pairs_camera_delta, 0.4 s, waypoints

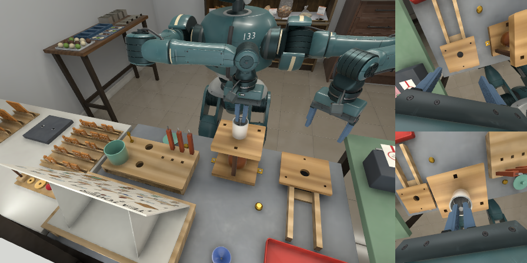R 144 -46 671, 7 72 69, -94 -18 29, 11. L 384 -5 609, 7 72 69, -65 -49 58, 87. Base. Camera 1418, -7 -72 -69

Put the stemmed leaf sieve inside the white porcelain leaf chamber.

R: position x=+2 y=+17 z=+17 rotation rx=+0.0 ry=+0.1 rz=-0.1 grip=-11 | L: position x=+0 y=+0 z=+0 | base forward=+0 left=+0 turn_left=+0.0
